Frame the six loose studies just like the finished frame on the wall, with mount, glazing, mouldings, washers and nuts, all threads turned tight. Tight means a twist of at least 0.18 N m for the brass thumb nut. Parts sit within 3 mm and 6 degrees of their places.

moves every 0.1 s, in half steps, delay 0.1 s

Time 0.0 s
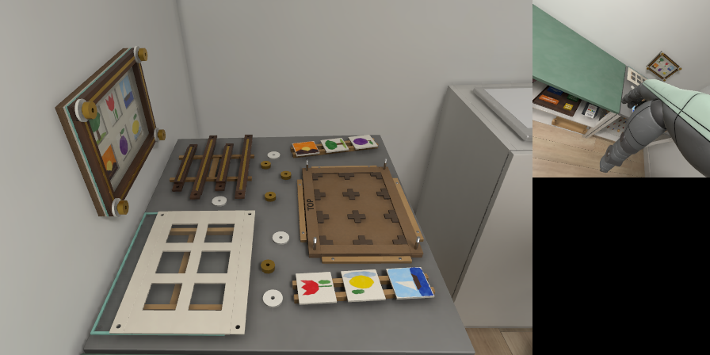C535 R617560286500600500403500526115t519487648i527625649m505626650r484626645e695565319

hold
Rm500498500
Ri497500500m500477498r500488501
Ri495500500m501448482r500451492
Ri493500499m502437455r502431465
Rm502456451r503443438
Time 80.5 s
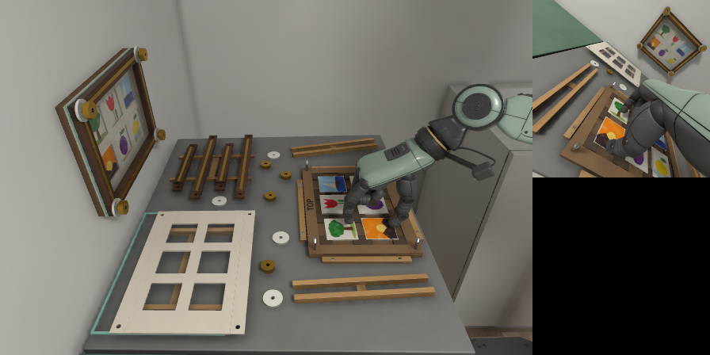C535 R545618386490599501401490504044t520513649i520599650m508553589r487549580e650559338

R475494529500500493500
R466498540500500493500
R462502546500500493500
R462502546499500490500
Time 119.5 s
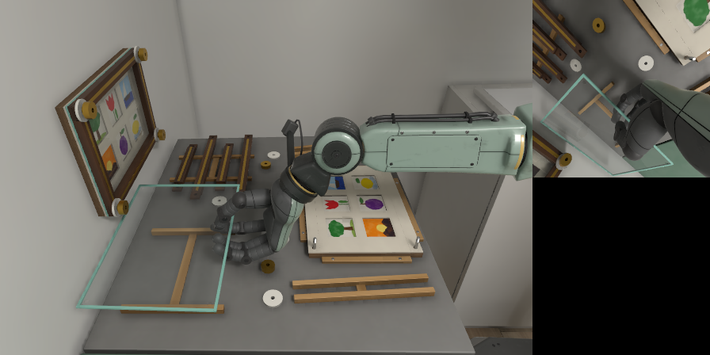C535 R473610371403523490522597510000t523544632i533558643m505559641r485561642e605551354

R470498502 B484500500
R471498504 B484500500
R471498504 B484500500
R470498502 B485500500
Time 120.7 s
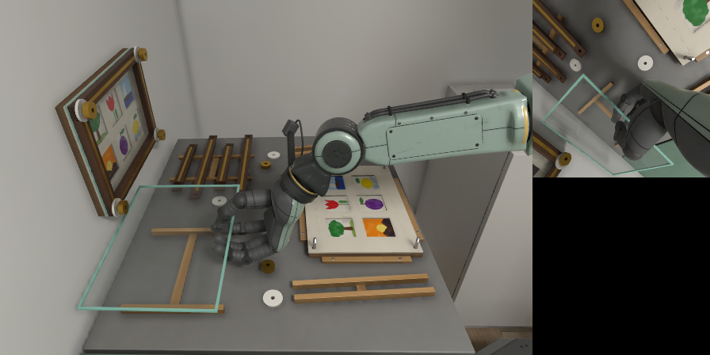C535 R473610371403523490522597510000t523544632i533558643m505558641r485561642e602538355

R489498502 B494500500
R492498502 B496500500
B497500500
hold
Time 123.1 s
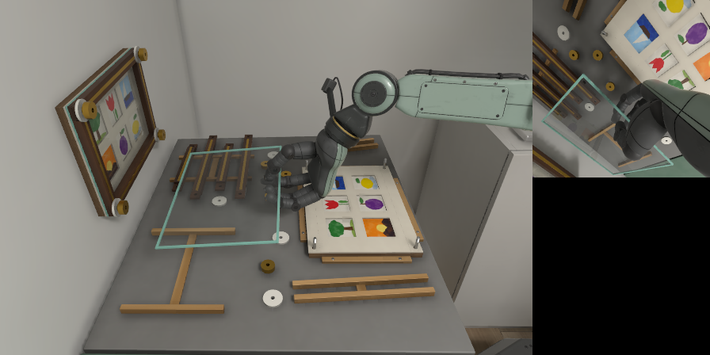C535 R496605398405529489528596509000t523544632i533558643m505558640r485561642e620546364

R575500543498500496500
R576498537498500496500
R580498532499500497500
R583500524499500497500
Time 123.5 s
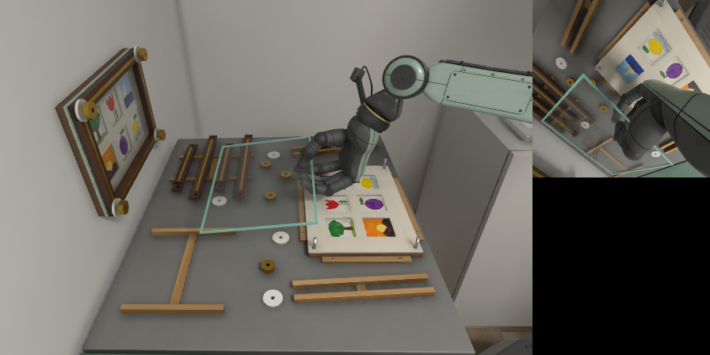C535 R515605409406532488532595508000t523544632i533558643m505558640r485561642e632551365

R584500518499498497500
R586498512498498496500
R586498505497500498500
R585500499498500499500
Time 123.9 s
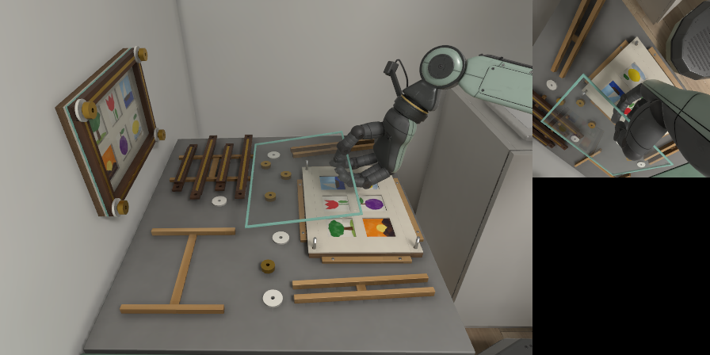C535 R534605412407536487535593507000t523544632i533558643m505558640r485561642e644556362

R585502495499500497500
R583508491498500496500
R577512486497500498500
R559512487
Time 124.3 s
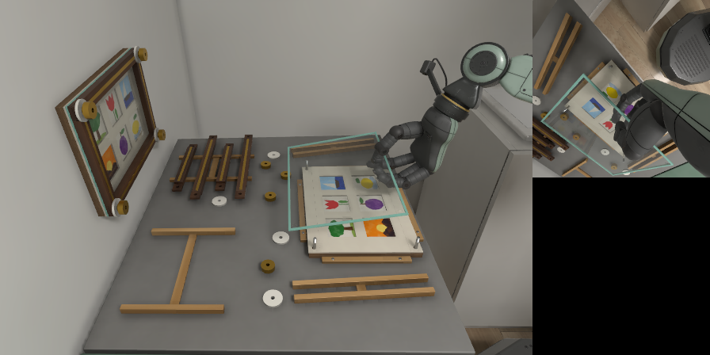C535 R551605411408538487537593506000t523544632i533558643m505558640r485561642e656559355

R538510490498500499500
R518506495
hold
hold
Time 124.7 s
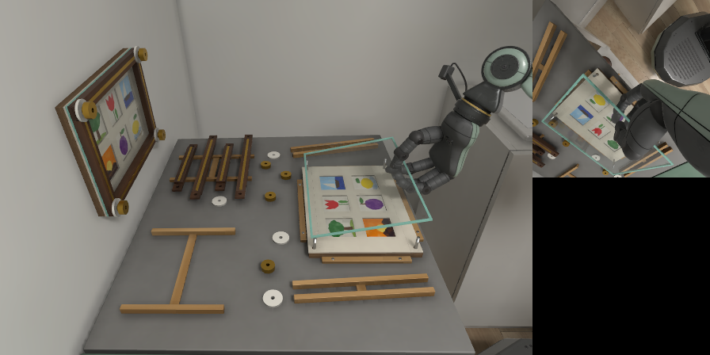C535 R560608409409539487539592505000t523544632i533558643m505558640r485561642e662560350

R497506501501498503500
R497512501
R499514502499500504500
R499512502
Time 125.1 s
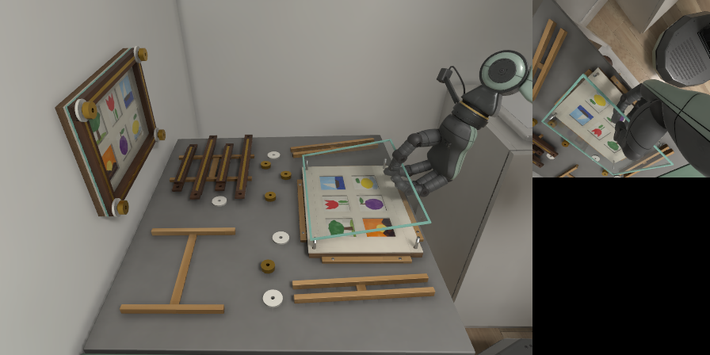C535 R560609409409538486537593506000t523544632i533558643m505558640r485561642e662560350

hold
hold
hold
R500502500
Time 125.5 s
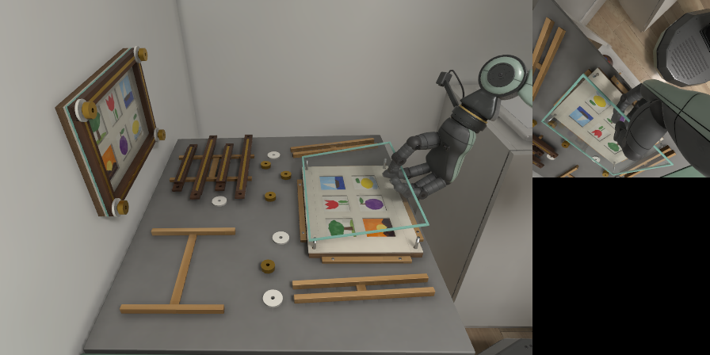C535 R559611409408537486537593505000t523544632i533558643m505558640r485561642e662560350

R500504500
R500506500
R500508500500498500500
R500510500499500497500
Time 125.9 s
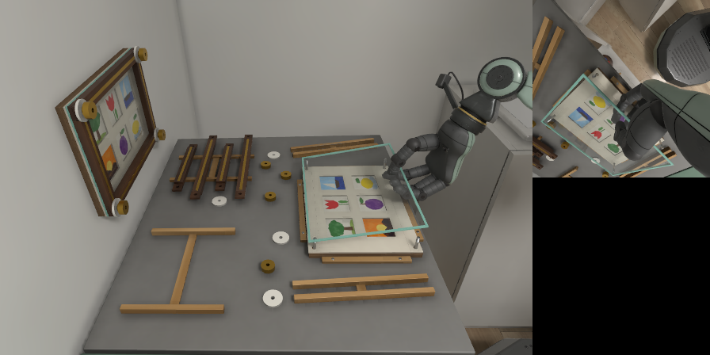C535 R559612409408537486537593505000t523544632i533558643m505558640r485561642e662560350

R500510500500500493500
R498508499501500491500
R498506499500500493500
hold
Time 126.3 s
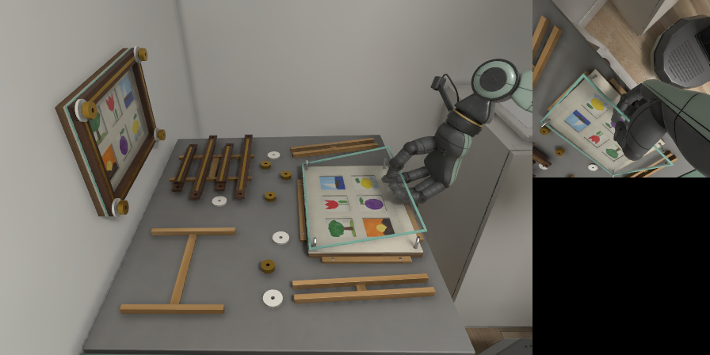C535 R559614409410542486542591506000t523544632i533558643m505558640r485561642e661559351

R500500500498500499500
hold
R500498500500500500500
hold
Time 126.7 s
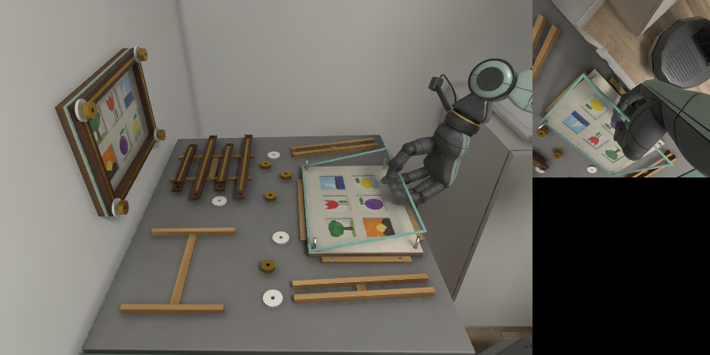C535 R559615409411543485543590505000t523544632i533558643m505558640r485561642e660559352

Rt499500507i504508503m498510506r499510504
Rt501506507i504514505m498514507
Rt501507506i504514505m500514507
Ri500508503m501508505
R500502500i496499501m501500503
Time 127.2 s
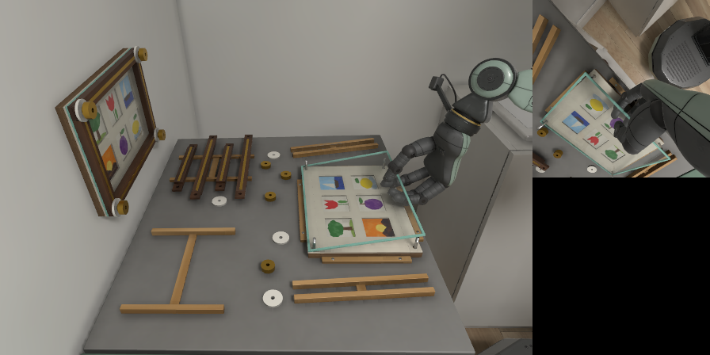C535 R559615409411543485543590505003t523547638i537569647m503569647r484570645e660559352

Ri495496500m500495500
Ri497495499m499491498r501498499
Ri498493498m500494498
Ri499493498m500495497
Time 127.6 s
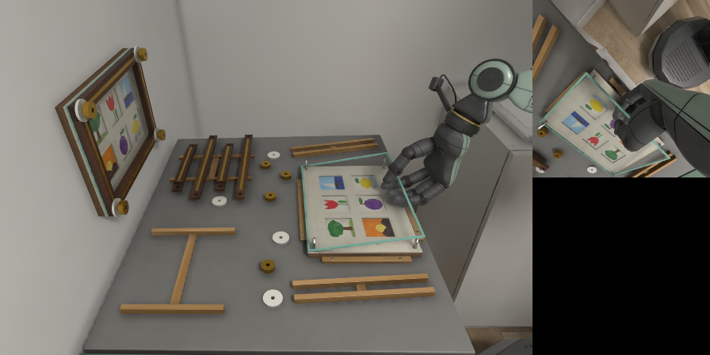C535 R559615409411543485543590505000t524550639i533570649m504569649r484571645e660559352

Rt500502502m501498497r500501500
Rt501503502i500496499m500500497
Rt501504503m501502498
Rt500504502i499497499m501502499
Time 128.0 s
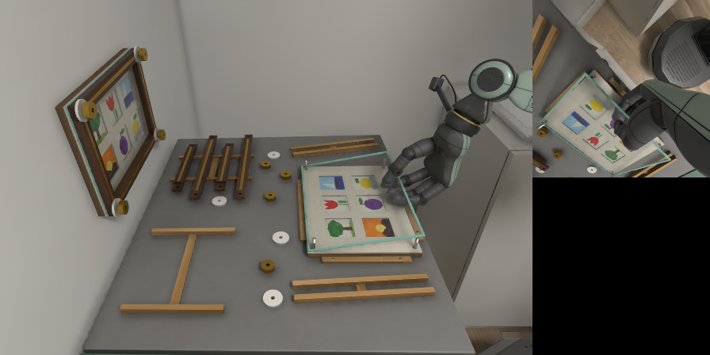C535 R559615409411543485543590505000t524550641i533567648m504567648r484571645e660559352

Rt500504502i498496499m501501501
R500498500502500497500i497495498m500499502
R500498500504500491500
R498498499504502483500
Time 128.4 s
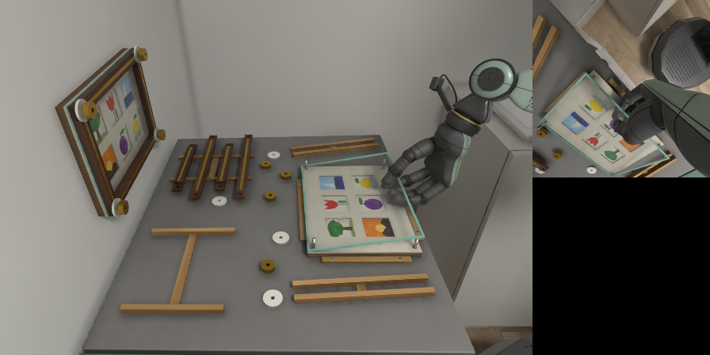C535 R560615409411544486544590506000t524552645i534569649m505571648r484571645e660559352

R501496498505502475500
R503498499505502467500
R504504498507502464500
R506506499505500467500
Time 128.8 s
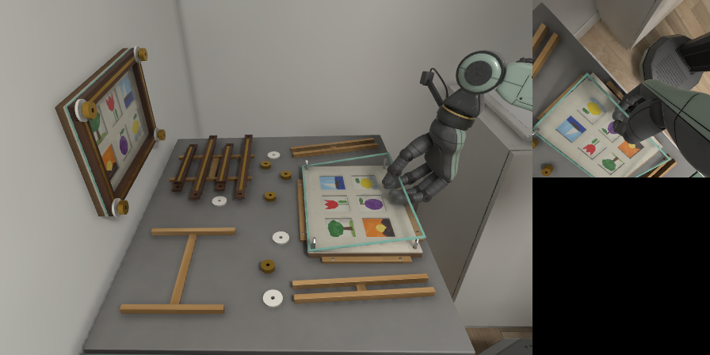C535 R560615409419557488557582508000t524552645i533569649m505570649r484571645e655559355

R508506498505500472500i500496499m499497499r499499500
R513506499504500476500i500492497m499496498
R514506497502500482500i499489496m499496497
R514508497502500487500i497487495
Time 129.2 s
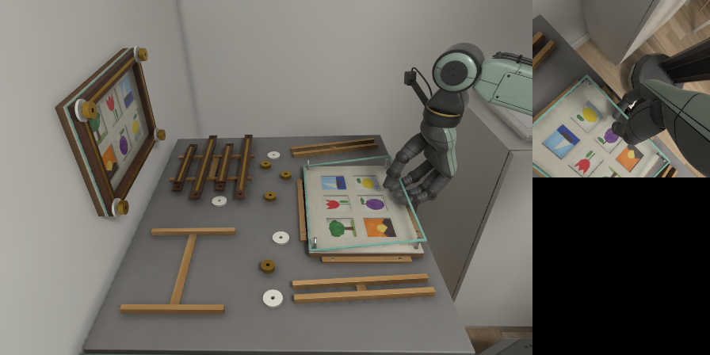C535 R562617409435575491575566510004t525546647i535571650m504568649r483571645e648557358

R516506498502500489500i495486495m501498498
R516504498501500491500i494487495m502499499
R516504498501500491500
R518506498i499501501m500502502
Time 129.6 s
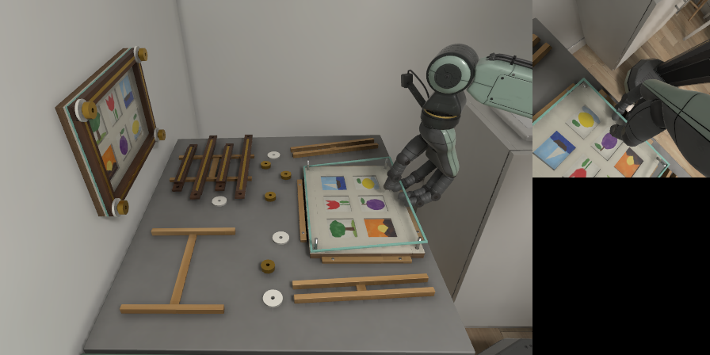C535 R564618409439579492578561510007t525540648i534566648m504567647r483571645e647557358

R519506496i500502501m499503503
R522504496i500502500m499503503
R521504497i499501499
R517506497i499500498m500501499
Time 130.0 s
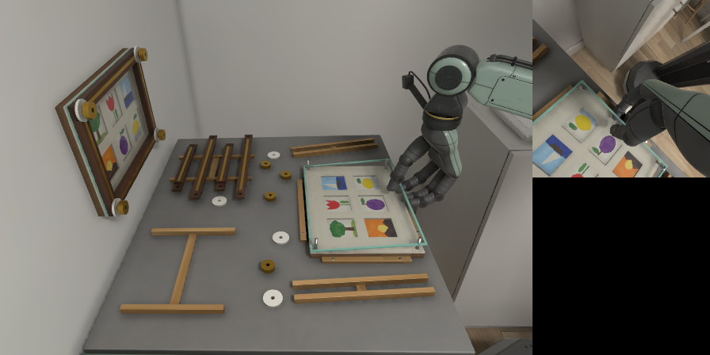C535 R566619408441580492580560511008t524542648i533568649m504570650r483571645e648557358

R516506498i500498498m500499497
R513506499
R504502501i499498501m501499500
R503502499i497497501m501500502
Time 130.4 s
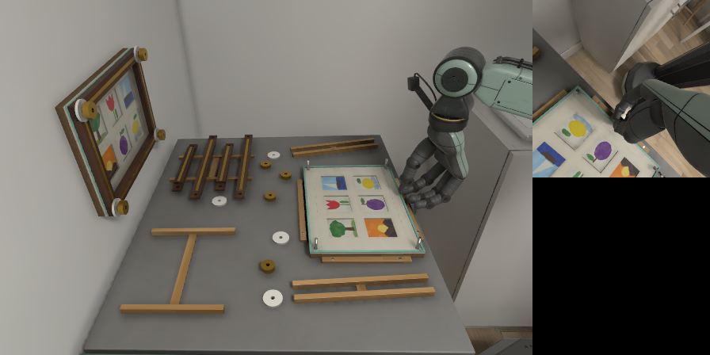C535 R569620408442581492580559511000t524553645i533568647m504569648r483571645e649558357

Ri497498501
Ri497501501
Ri497501501
hold
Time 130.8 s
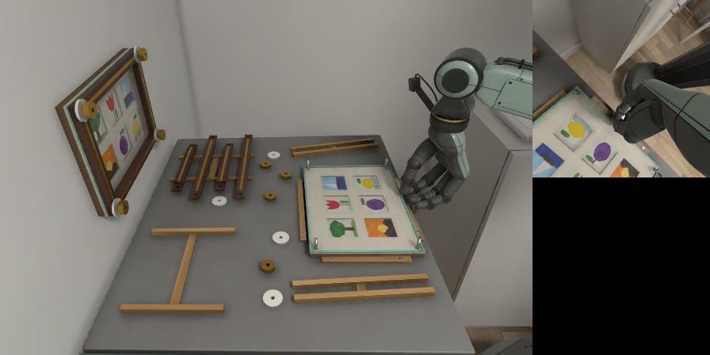C535 R570620408442581492580559511000t524553645i530568649m505569649r483571645e650558357

R503494499
R503488499
R503476499
R502464501
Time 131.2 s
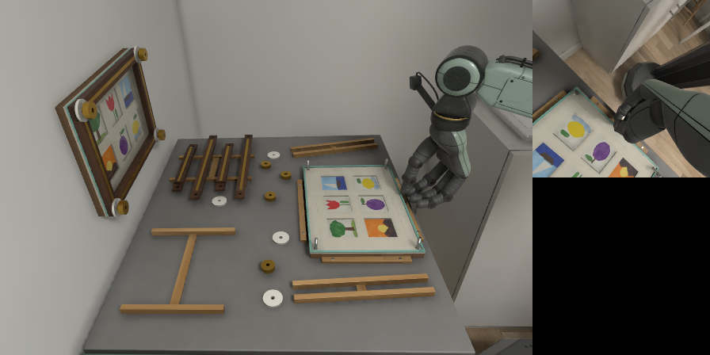C535 R570619408442581492580559511000t524553645i528569650m505569649r483571645e650558356

R500452500
R497448501
R496458499
R497472501
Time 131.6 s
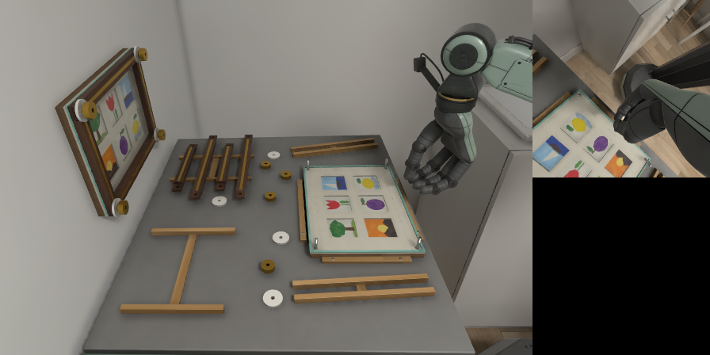C535 R570609408442581492580559511000t524553645i528569650m505569649r483571645e649557357

R498486499
hold
R500500500
hold
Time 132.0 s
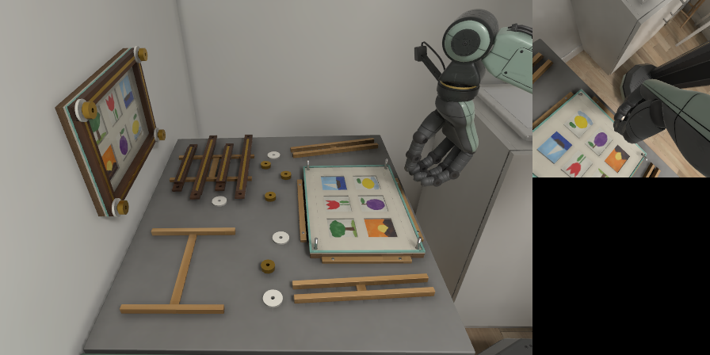C535 R570605408442581492580559511000t524553645i528569650m505569649r483571645e648557357

Ri499500500
Rt500493502i500509502m500504501r501499499
Rt498474507i501521504m501517504r502487489
Rt497454507i502537503m502533504r503477467
Rt497447501i502536500m503545500r502481449
Rt498461496i501524497m502532498r501492455
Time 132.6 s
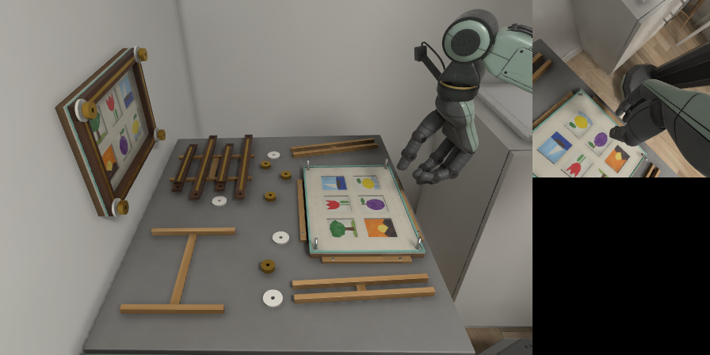C535 R570605408442581492580559511044t522527652i529593654m506588653r485555629e648557358

Rt499478495i501516496r500502474
Ri501513497m501510498r500501489
Ri501511497r500501494
Rr500500497
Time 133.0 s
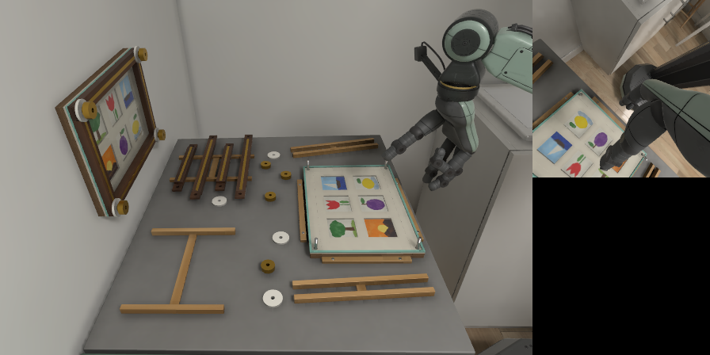C535 R570605408442581492580559511110t520489648i530617652m508619652r486548584e648557358

hold
R497498501500498500500t500508502i500496501m500498500
R487494505501490498500t500511502i500492501m500495500
R472488513501478496500t500513501i500490500m500492499
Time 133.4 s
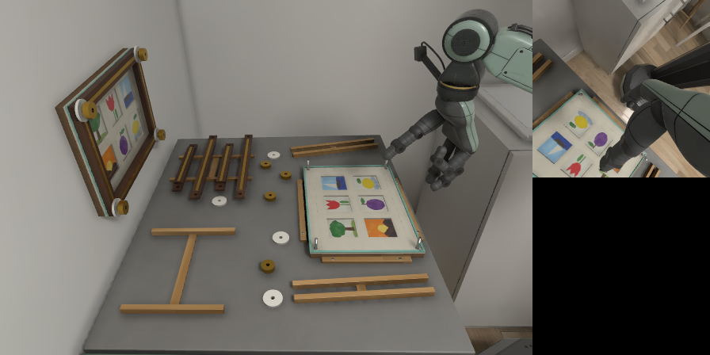C535 R569605408442581492580559511115t520488648i531624650m508625650r486548580e648557358

R452486521501462491500t500511500i500491500m500490500
R436488527502450489500t499510500i500491500m500489500
R429490530505446489500t499509500i500490500m500489500
R428496529507444490500t500510500i500489500m500490500
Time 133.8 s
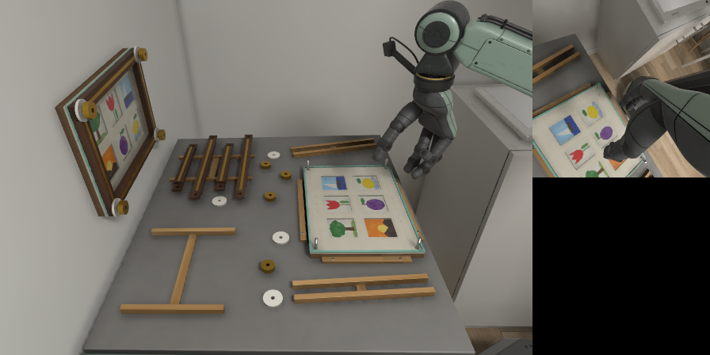C535 R562603411449584480578555529092t520503649i530612650m508615650r486548580e637553364

R428498529508442491500t500511500i500490500m500490500
R428498529510442492500t500509500i500490500m500490500
R426498527512444493500t500508500i500490500m500489500
R427498526512444496500t500508500i500489500m500489500
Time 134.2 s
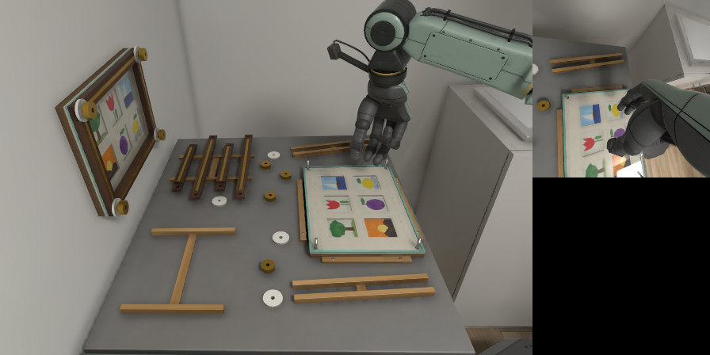C535 R545602418471589464559546567062t519517649i530597650m508600650r486548580e621545372

R426498525512442496500t500509500i500489500m500489500
R427498526512444496500t500509500i500489500m500489500
R428498524513446499500t500509500i500494500m500495500
R435500521513448502500t500504500i500496500m500495500
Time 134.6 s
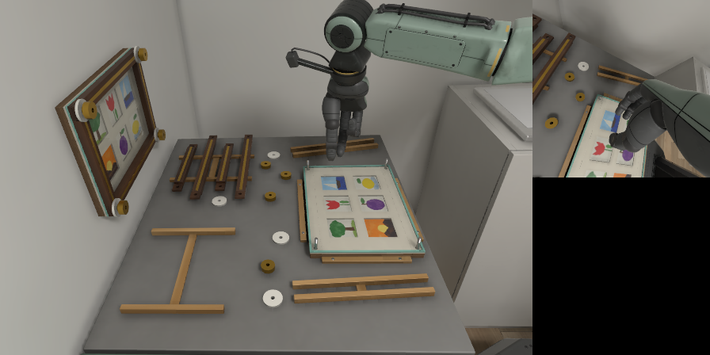C535 R530602424492593463525538589038t519527649i530583650m508585650r486548580e607534377

R453500516511460502500t500500499m500499500
R469498510506476502500t501505498i500496499m500495499r500500499
R485500504503490502500t500502500i500499500m500498500r500501500
Rt500502500i500499500m500499500r500500499
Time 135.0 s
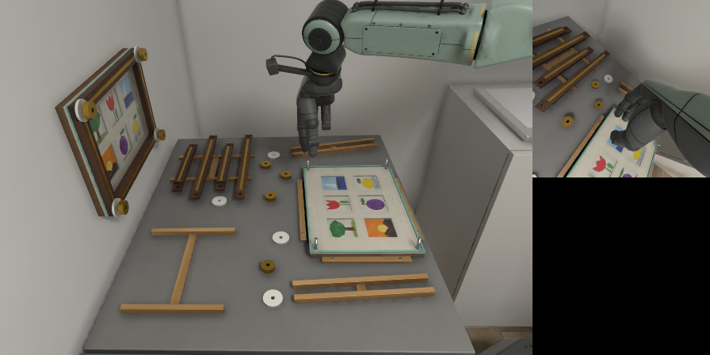C535 R519602428503595468497532595028t520532648i530578650m508581650r486548580e599525379

Rt500506499i500497499m500497499r500500497
Rt500499500i500501500m500499500r500500501
Rr500500501
R499500497m500501501r500500502 B500500499
